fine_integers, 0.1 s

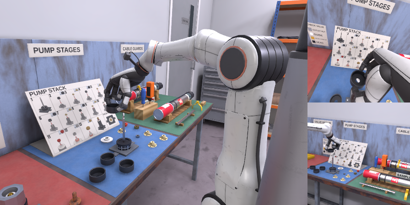R 611 33 1014, -2 38 -93, 100 8 1, 35, tips 22 26 165, 23 104 161, 9 62 102, -14 57 92, -31 56 82. Camera -103 382 1281, 75 -60 -30, -62 -79 3
61064,3340,101433,-19272,-20856,-3901,3539,2156,2628,16503,2267,10368,16082,916,6227,10247,-1396,5739,9156,-3056,5622,8239

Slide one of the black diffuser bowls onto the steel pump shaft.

60610,-38,101346,-19223,-20854,-3800,3309,2179,2781,16464,2305,10196,16015,917,6227,10299,-1406,5736,9120,-2987,5574,8287
